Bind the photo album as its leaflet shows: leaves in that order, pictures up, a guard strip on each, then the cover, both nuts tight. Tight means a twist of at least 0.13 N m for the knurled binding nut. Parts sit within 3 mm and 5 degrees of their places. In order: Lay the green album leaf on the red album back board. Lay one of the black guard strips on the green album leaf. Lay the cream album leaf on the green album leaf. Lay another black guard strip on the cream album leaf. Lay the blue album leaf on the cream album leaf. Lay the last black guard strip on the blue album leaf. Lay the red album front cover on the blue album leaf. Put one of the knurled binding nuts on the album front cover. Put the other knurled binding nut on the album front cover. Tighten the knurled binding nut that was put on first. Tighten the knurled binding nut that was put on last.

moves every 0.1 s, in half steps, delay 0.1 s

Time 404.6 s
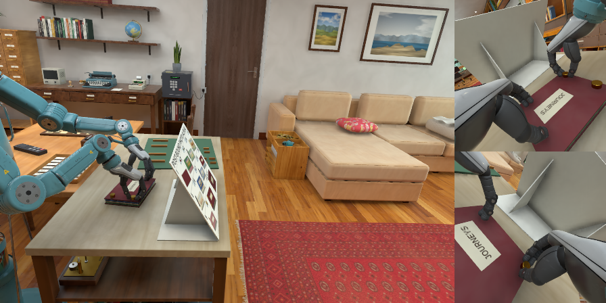C521 R421638483500600500600500505016t516531625i524561626m507563626e372601413 L416638521495594466405507531058t518489624i521417625m505415625e326584540

Rt499493499i500508499
Rt499493500i500506500m499502500
Ri500501500
R500500500500492500500t500501500i500501500
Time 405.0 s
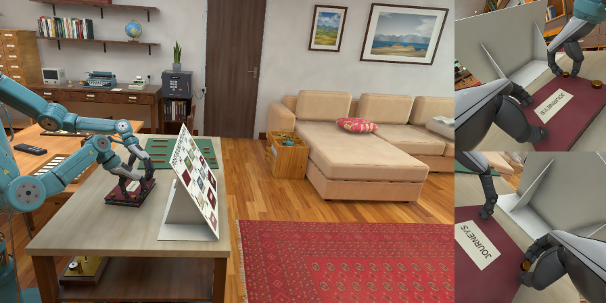C521 R421638483500600500600500505029t515525624i523568625m507568625e372601413 L416638521495594466405506531058t518489624i521417625m505415625e326584540

R500502500500480500500t501510499i500497500m500497499
R501502501500452500500t502517496i499494499m500494498
R501502501500420500500t502517496i499493499m500494498
R503502500500398500500t500494501i501502501m500503501
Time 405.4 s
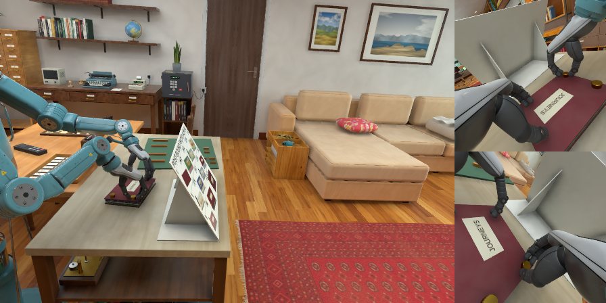C521 R421639483500600499595500530016t516533623i523565624m506563624e373600409 L416638521495594466405507531058t518489624i521417625m505415625e326584540

R503500500501392501500t499490502
R503500500501392501500t498490502i501505501
R501502501501392501500t499496501i501504501
R503502500500396503500t499500500
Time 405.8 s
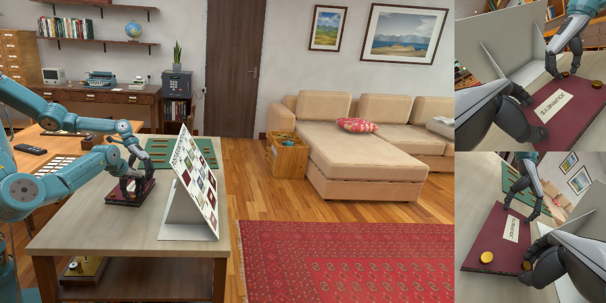C521 R421638483501600499547500588027t515525624i524567625m506567625e384591395 L416638521495594466405506531059t518490624i521417625m505416625e326584540

R503502500500400503500e554448518
R501502501501422501500t500501500
R501502501501460501500
hold
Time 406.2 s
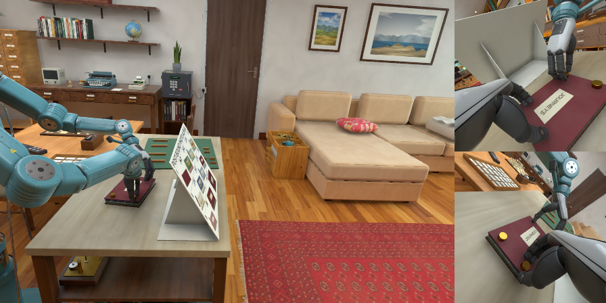C521 R422638483501600500486500599028t515526625i524569626m506567625e395581397 L416638521495594466405506531059t518490624i521417625m505416625e326584540

hold
R500502500i500499500
Rt500503500i500496500m500498500
Rt500506500i500493500m500495500
R501504499i499493499
